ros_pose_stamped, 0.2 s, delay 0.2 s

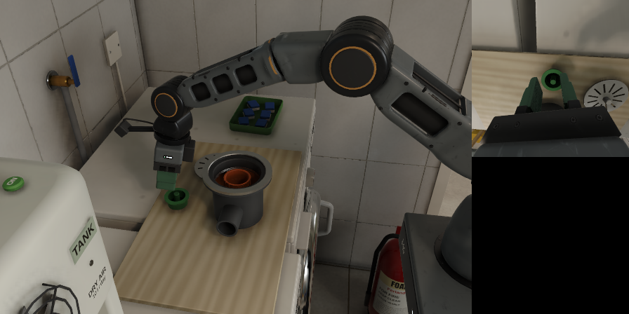R 664 -88 937, 20 5 -98, 20 -98 -1, 34. Base. Camera 359 606 1511, 18 -79 -58, -98 -19 -4
pose: {position: {x: 0.6636, y: -0.0878, z: 0.9373}, orientation: {x: -0.989, y: -0.101, z: -0.103, w: 0.015}}
gripper: {position: 0.0336}
base: {forward: 0.0000, left: 0.0000, turn_left: 0.000}

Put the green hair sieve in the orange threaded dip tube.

pose: {position: {x: 0.6641, y: -0.0882, z: 0.9269}, orientation: {x: -0.989, y: -0.097, z: -0.108, w: 0.017}}
